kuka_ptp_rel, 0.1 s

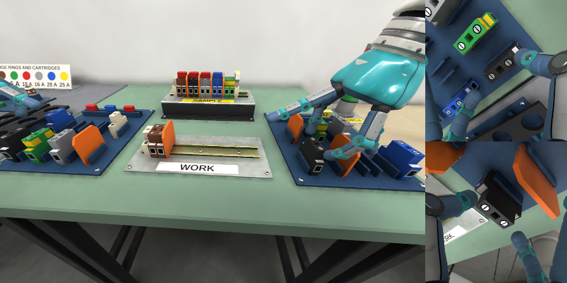R joints 103 55 -113 117 -78 39 67, 391 -138 60, 0 29 -96, -100 -7 -2, 50, tips 0 -32 123, 91 0 113, 0 32 123, -95 0 110. L joints 86 100 -105 117 -71 56 -152, 355 414 78, 2 -24 -97, -100 -7 0, 50, tips 0 32 123, 92 0 112, 0 -32 123, -93 0 112. Torso joints 454. Base. Head 7 36. Camera 163 11 206, 80 10 -59, 13 -99 0

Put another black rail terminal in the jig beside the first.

R: PTP_REL {A1 0.49, A2 0.09, A3 0.04, A4 0.20, A5 0.18, A6 0.36, A7 0.43}
R: GRIP(50.8)
L: PTP_REL {A1 1.56, A2 -0.24, A3 -2.18, A4 -0.06, A5 0.01, A6 -0.69, A7 -0.14}
L: GRIP(50.3)
